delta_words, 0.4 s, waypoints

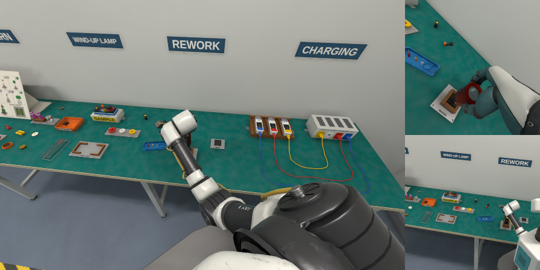R -82 602 538, -1 100 0, -4 0 100, 43, tips 16 15 124, 24 73 125, 6 73 125, -10 41 57, -22 41 52. Base. Head -34 47. Camera 758, 0 74 67, 100 0 0

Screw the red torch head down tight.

R right 0 cw 33 tipright 1 close 15t504537489i497481495m500481494r499502499l500500500 B500500500
